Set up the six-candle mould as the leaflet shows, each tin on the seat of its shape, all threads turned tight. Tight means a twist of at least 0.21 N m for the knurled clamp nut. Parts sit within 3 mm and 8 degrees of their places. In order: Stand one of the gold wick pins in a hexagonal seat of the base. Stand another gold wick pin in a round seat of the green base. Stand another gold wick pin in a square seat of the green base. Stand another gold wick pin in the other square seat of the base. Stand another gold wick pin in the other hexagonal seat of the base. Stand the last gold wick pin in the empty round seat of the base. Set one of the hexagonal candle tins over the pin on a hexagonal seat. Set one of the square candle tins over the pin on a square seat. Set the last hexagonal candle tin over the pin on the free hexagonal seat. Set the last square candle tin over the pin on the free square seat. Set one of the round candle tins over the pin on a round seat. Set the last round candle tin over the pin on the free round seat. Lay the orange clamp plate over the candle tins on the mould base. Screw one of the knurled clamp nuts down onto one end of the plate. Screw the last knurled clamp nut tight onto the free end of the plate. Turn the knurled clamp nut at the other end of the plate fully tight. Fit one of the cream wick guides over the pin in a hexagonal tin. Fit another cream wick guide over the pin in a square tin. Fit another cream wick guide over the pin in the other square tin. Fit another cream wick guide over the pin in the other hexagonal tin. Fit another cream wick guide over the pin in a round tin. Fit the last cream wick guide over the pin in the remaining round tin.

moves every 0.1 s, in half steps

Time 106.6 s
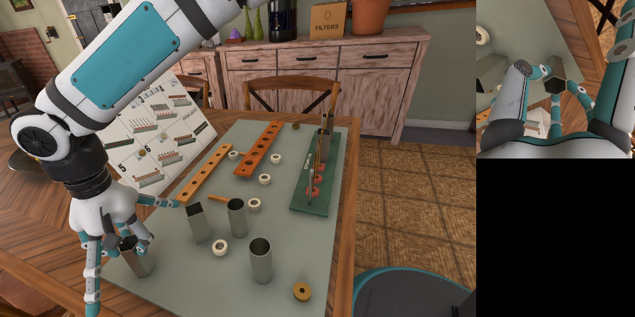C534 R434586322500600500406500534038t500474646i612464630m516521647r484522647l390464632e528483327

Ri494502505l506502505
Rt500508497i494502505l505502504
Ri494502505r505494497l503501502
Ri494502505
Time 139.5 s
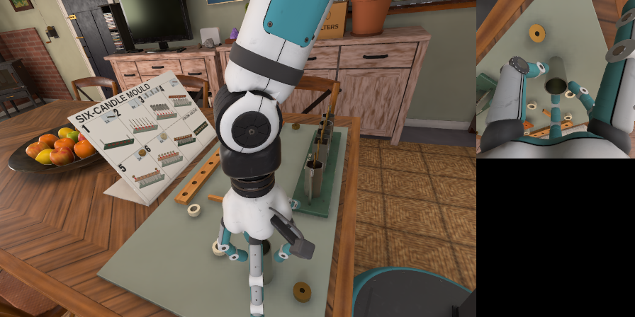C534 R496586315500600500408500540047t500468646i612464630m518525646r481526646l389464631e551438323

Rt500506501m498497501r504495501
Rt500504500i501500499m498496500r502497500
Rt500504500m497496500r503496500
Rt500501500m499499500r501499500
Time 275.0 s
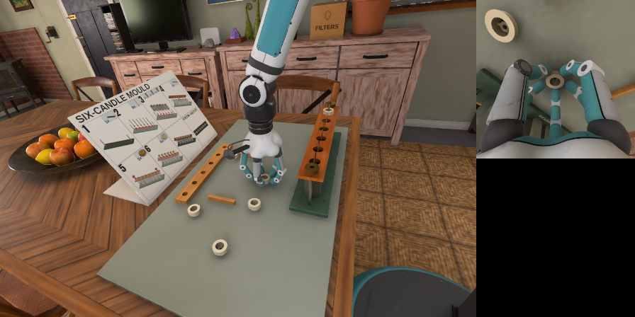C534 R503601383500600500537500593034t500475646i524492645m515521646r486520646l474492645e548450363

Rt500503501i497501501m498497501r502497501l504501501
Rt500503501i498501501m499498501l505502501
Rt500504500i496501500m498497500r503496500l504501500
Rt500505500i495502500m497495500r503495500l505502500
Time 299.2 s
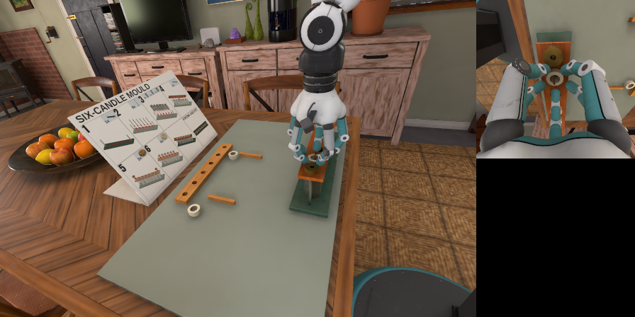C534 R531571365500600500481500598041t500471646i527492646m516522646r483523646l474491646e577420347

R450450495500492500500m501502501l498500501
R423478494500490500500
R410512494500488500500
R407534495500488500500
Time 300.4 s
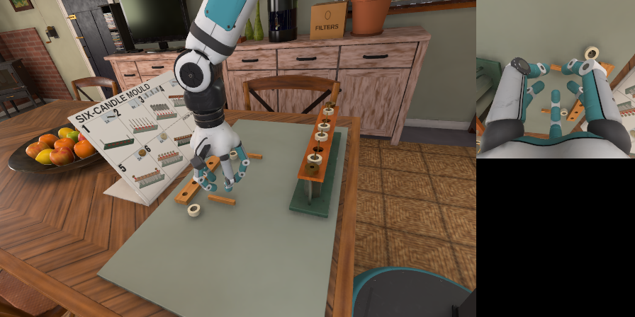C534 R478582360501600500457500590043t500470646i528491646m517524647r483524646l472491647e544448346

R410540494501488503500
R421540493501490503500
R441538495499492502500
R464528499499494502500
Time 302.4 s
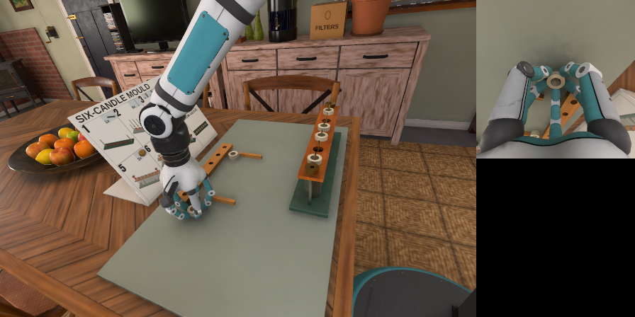C534 R456601358500600500448500586031t500477647i522493647m514519647r486519646l479493647e532473346

Rt500505500i495501500m497496500r503496500l505502500
Rt500500499i499500500m500500499l500500499
Rt500502499i497501498m498497498r501498499l504501498
Rt500505497i493502496m495493496r504495496l509503495
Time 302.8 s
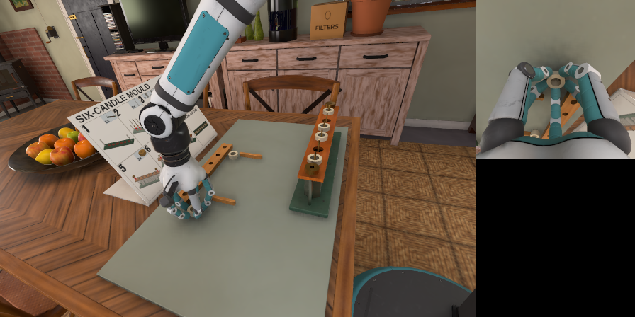C534 R456601358500600500448500586029t500478647i521493647m513519647r487518647l479493647e532473346

Rt500509496i488504494m492489494r506491494l513504494
Rt500509496i488504494m492489494r507491494l514504493
Ri488504494
hold
hold
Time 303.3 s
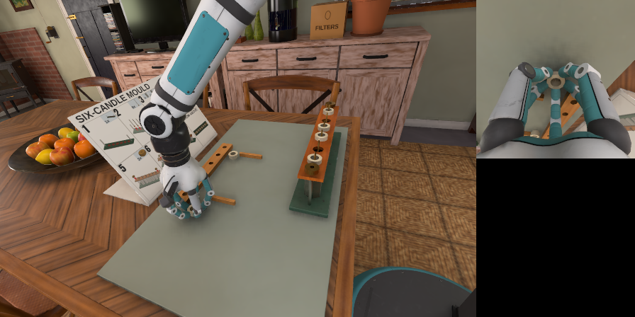C534 R456601358500600500448500586027t500479646i521493646m513518646r488517646l480494647e532473346

R510468503
R520438504
R547428510
R575438516
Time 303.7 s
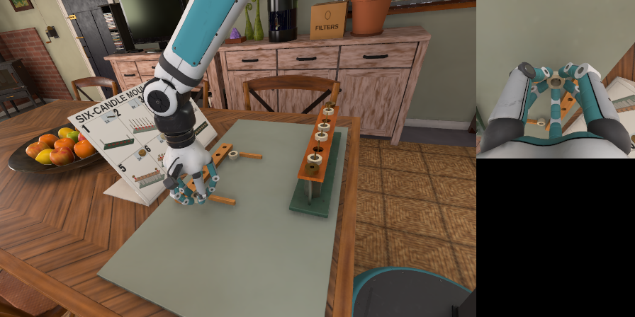C534 R462589360500600500448500586027t500479646i521493646m513518646r488517646l480494647e536461346

R591448521
R598458522
R599464523
R599464523
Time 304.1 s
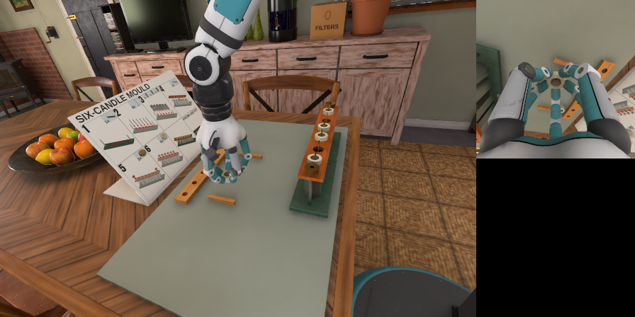C534 R483579365500600500448500586027t500479646i521493646m513518646r488517646l480494647e548443348

R599462523
R600462521
R600464521
R599464523
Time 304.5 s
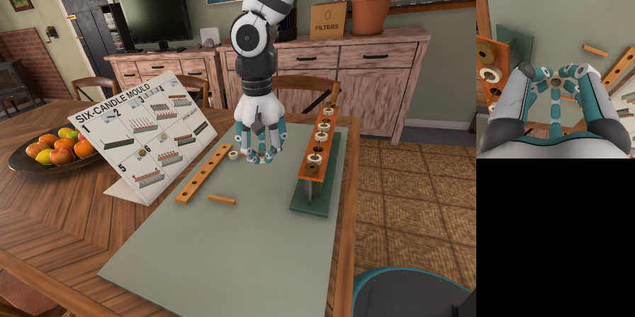C534 R505571369499600500448500586027t500479646i521493646m513518646r488517646l480494647e562430349

R599464523
R599464523
R599464523
R598464522
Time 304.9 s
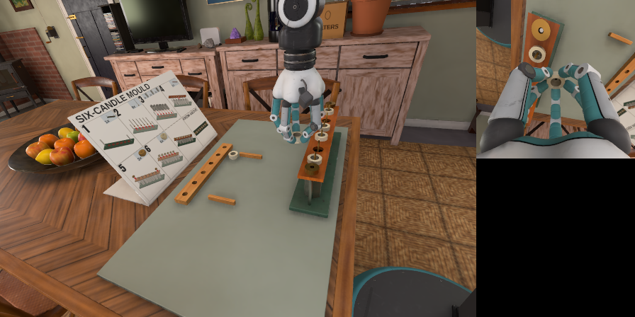C534 R526563374499600500448500586027t500479646i521493646m513518646r488517646l480494647e578420349

R583470518
R565478515i488505494m494489494r505491495l513502494
R536488509
hold
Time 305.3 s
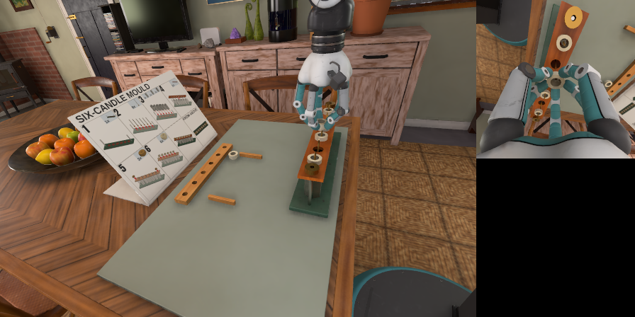C534 R537558377500600500448500586027t500479646i521494646m513518646r487517646l480493647e590415347

hold
hold
hold
hold
hold
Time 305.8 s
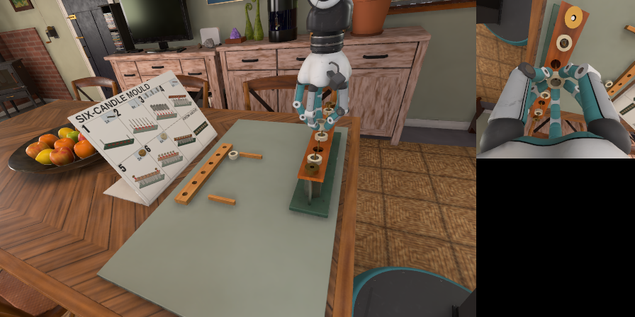C534 R537559377500600500448500586027t500479646i521494646m513518646r487516646l480493647e589415347

R504526502
R503546504
R503546504
R502536501
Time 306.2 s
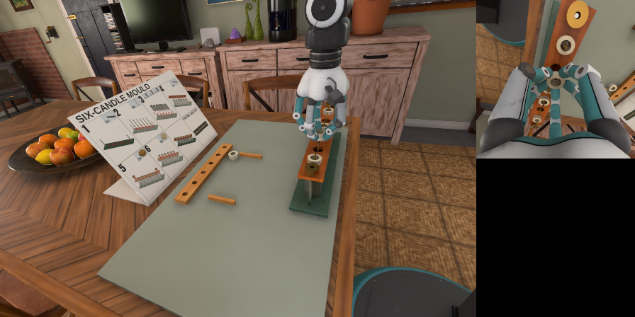C534 R537567377501600500448501586027t500479646i521494646m513518646r487516646l480493647e584418350

R503536499
R503542499t500509496i488504494r507492496l513503494
R502538501
R502526501
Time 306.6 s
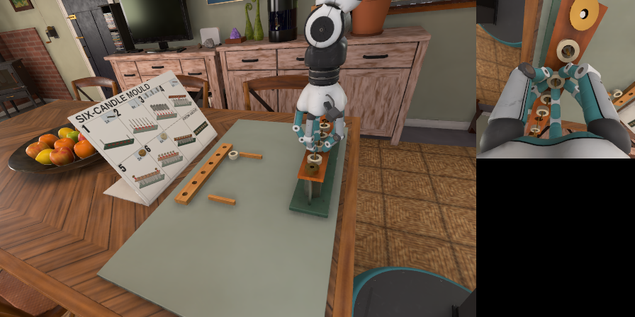C534 R537574377501600500448501586026t500479646i520493646m513517646r488517646l480493647e577422354

R504512502
hold
hold
Rt500507497i491503496m495492496r504494496l510502496
Rt500502499i497501499m498497499r502498499l503501499
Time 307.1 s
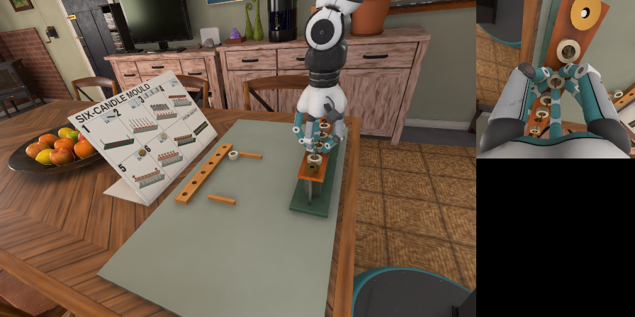C534 R537575377500600500448500586026t500479646i521493646m513517646r488517646l481493647e576422355

Rt500499500i501500500m500501500r500501500l499500500
hold
R503504499t500499500i501500500m501501500r499501500
Ri501500500m501501500l499499500
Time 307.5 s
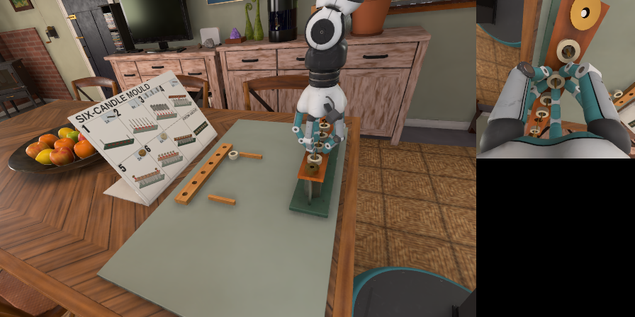C534 R537575377500600500448500586030t500477647i522493647m514519647r487518647l479493647e576422354

Rt500497500i503499500m502503500r498502500l497499500
Rt500495500i504499500m503503500r497503500l496498500
Ri505499500m503504500r497504500l496498500
Rt500496500i504499500m503503500l496498500
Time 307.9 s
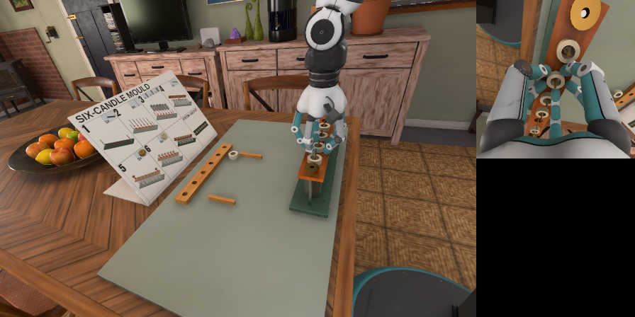C534 R537575377500600500448500586037t500473646i525492646m516521646r485521646l476492646e576422355

R503500499i503499500
R503484499r499502500
R504468502i501500500m500501500r500501500l500501500
R504460502t500504499i494502498m496496498r503495498l505502498
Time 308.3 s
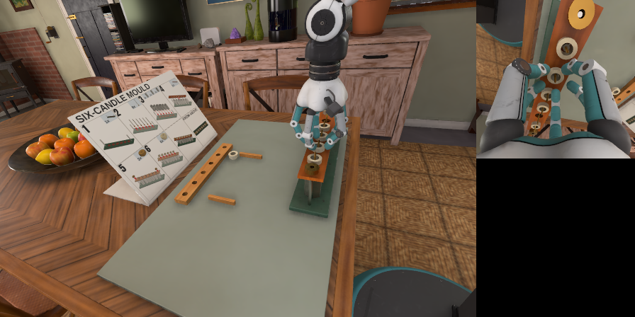C534 R537571377500600500448500586041t500471646i527491646m518523646r484522646l474491646e579420353

R504464500t500501500i500500501m499500500r500500501l500501500
R503480499i499500500m499499500r500499500l501500500
Rt500503499i496501499m497496499r503496499l505502499
Rt500499500i499500500m501501500r501500500l499500500
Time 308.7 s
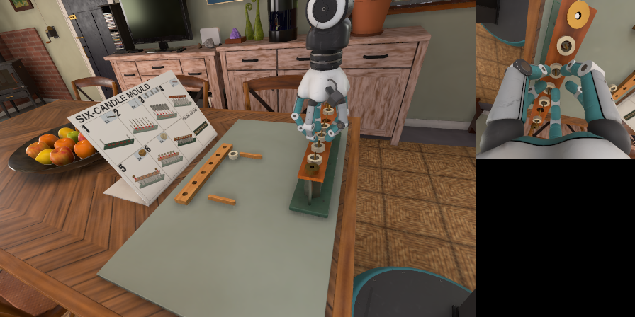C534 R537566377500600500448500586036t500473646i525492646m515521646r485520646l477492646e583418350

R502502501t500500501i501500501m501501501r499502501l498499501
Rt500498501l496498502
Rt500491504i513496504m506508504r493509504l485495505
Rt500474506i533489506m515521506r484522506l467489506
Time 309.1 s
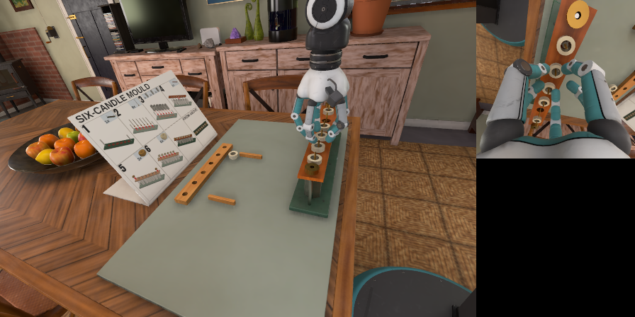C534 R537566377500600500448500586047t500468649i531490649m519526648r482525649l468489649e583418351

Rt500457504i569477494m527537504r471540503l431478493
Rt500450497i571477483m531543497r471539498l429477482
Rt500468496i549484481r481525496l451484482
Rt500481495i522493486r488517494l479493488
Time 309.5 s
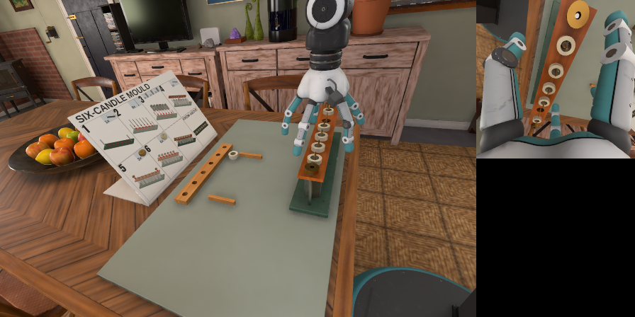C534 R537566377500600500448500586150t500417649i603467637m550569648r452565649l396466637e583418351

Rt500491497i512496490m505507497l488496490
Rr496506498
Ri505498496
Rt500498500i503499498
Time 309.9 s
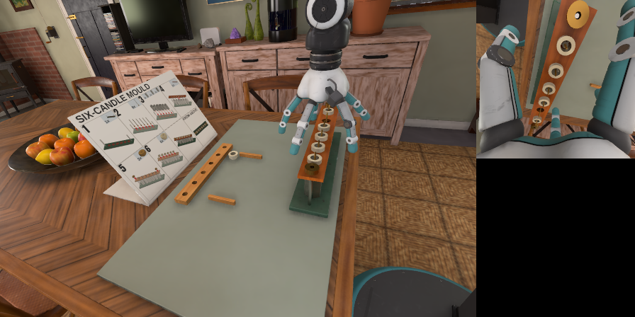C534 R537566377500600500448500586158t500410646i612463630m553573647r447573647l388463629e583418351

R497492505500494500500t500508500m498497500r502497500
R487470511500480500500t500512500m496494500r504494500
R471470523500460500500t500512500m494492500r506492500
R452498538500438500500t500509500m494492500r506492500
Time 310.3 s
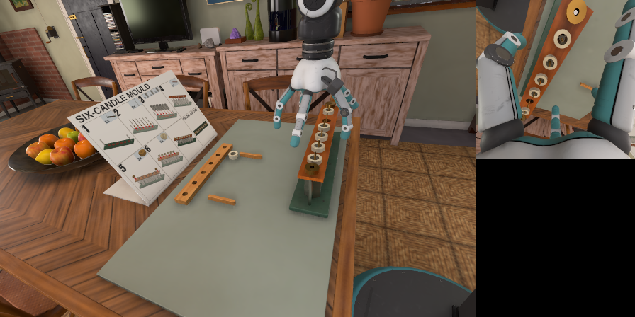C534 R532562381500600500431500572144t500422647i613463629m548565647r453565647l387463629e585417350

R438526546500424500500t500507500m494492500r506492500
R432536549499418502500t500505500m494492500r506491500
R435538548499418502500t500504500m494491500r506491500
R437538548502418501500t500505500m493491500r506491500
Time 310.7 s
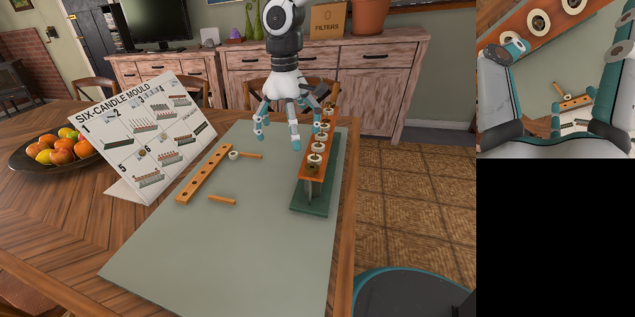C534 R519568390501600499404501527125t500428647i613463629m541557647r459556647l387463629e572426358

R437538548502416501500t500506500m493491500r506491500
R436538549501416503500t500507500m493491500r507491500
R436538549501418503500t500508500m493491500r507491500
R436536549501418503500t500508500m493490500r507491500
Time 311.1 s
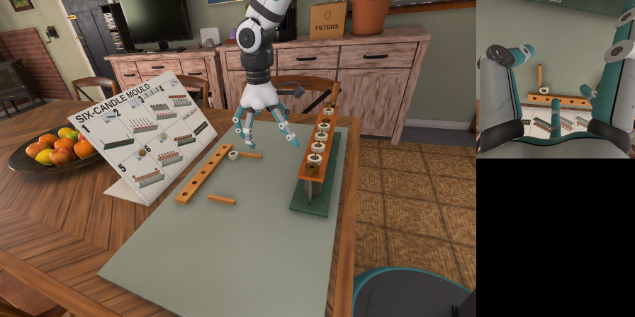C534 R503577402500600500409500458099t500438647i613463629m532545647r468544647l387463629e561437366

R435536548502418501500t500508500m493490500r507491500
R436538547502418501500t500508500m493490500r507491500
R436538547500418500500t500509500m493490500r507490500
R436538549499418502500t500510500m493490500r507490500
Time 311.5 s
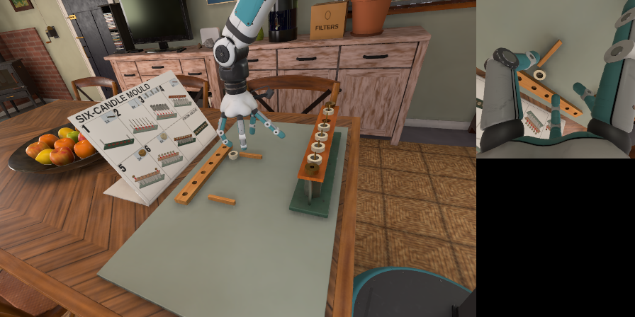C534 R488585412501600500451500413073t500448647i613463629m524533647r476534647l387463629e552452372

R444538544501426503500t500510500m493491500r507490500
R459540532501444503500t500511500m497495500r504495500
R474534518501466503500t500511500m497495500r504495500
R492518507502486501500t500511500
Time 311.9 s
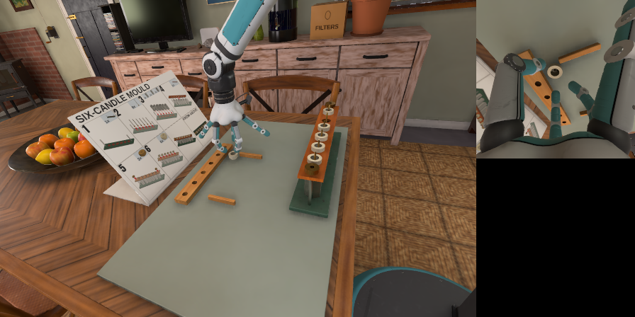C534 R479593418501600499486500401052t500462647i613463629m519526647r481526647l387463629e546466376

R500504500502496501500t500505500m499499500r501498500
R503500499t500504498i499500501m497496498r503496498l501501502
Rt500502500i500501500m499499500r500499500l500500501
Rt500502500i500501500r500499500
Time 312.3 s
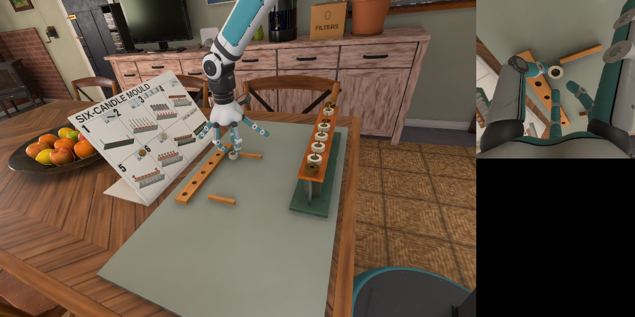C534 R479593418500600500486500401044t500467646i612464630m517523646r483523647l387463629e546466376

Rt500503499i499500500m499499499r501498499l501500501
Rt500501500i502499498m500501500r500501500l500500499
Rm500501500r500501500
R502508501t500502499i503499497m499498499r501498499l499500499
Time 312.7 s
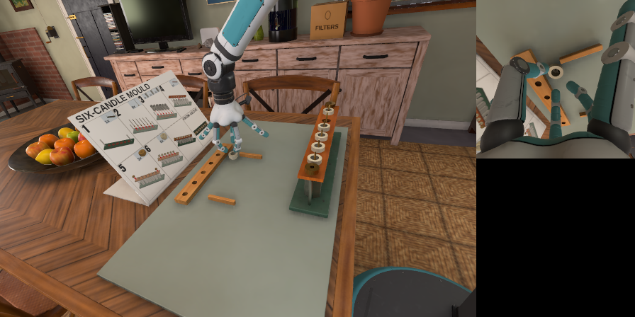C534 R479593418500600500486500401043t500469646i611464631m517523646r483523646l390464632e546466376

R502522501t500506498i499500501m497495498r503495498l501500501
R503534499t500502500i502499498m499498500r501498500l497499497
R503538499t500502501m500500501r500500501
R502530501t500498501
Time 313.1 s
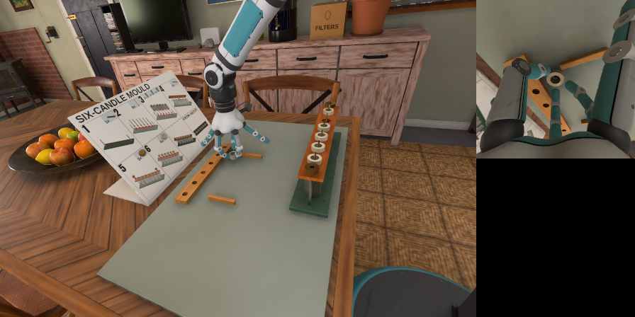C534 R480599418501600500486500401037t500472646i612464630m515521646r485521646l390464632e545470377

R502514501t500503499i499500500m498498499r502497499l498500498
Rt500501500i500500499m500500501r500500501l497499497
Ri500501500m499499500r501499500l497499497
Rt500498502i502500499m500501501r500501501
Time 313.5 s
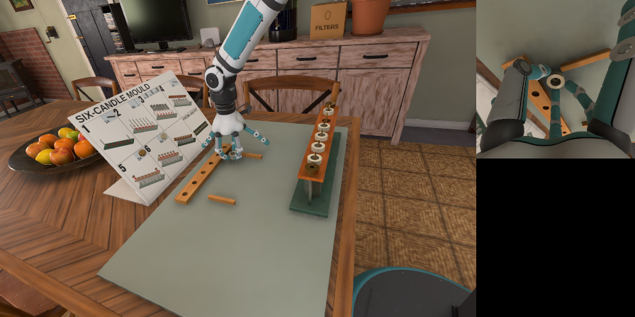C534 R479601418500600500486500401036t500473646i612464629m515521646r485520647l391465632e544472377

Rt500502501m498497500r502497500
Rt500504500m497496500r503496500
Rt500506500m497496500r503496500
Rt500505500m497496500r503496500
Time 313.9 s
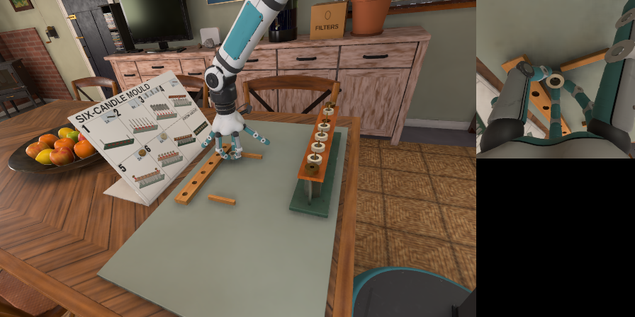C534 R479601418500600500486500401029t500476647i613464629m513518647r487518647l391465632e544472377

Rt500501499m499499499r501499499
Rt500504497i499500501m498496497r503496497l498499498
Rt500507496i495501504m496494496r504494496l501500501
Rt500509496i493502506l504501503
